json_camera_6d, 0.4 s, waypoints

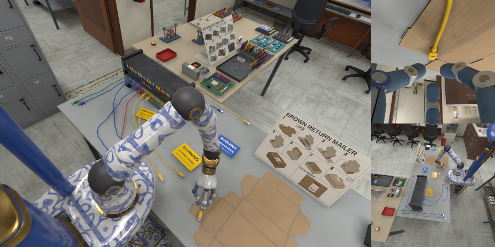R 75 354 864, -14 97 18, 83 22 -51, 21, tips 0 -19 147, 16 9 146, -16 9 146. Base. Camera 944, 8 -64 -77
{"arm": {"position": [0.075, 0.354, 0.864], "rotation": [0.539, -0.072, 0.839, 0.830, 0.216, -0.514], "gripper": 0.021, "thumb": [0.000, -0.019, 0.147], "index": [0.016, 0.009, 0.146], "middle": [-0.016, 0.009, 0.146]}, "base": [0.000, 0.000, 0.000]}

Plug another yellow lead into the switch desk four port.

{"arm": {"position": [0.084, 0.286, 0.914], "rotation": [0.193, -0.250, 0.949, 0.968, -0.113, -0.226], "gripper": 0.022, "thumb": [0.000, -0.019, 0.147], "index": [0.016, 0.009, 0.146], "middle": [-0.016, 0.009, 0.146]}, "base": [0.000, 0.000, 0.000]}
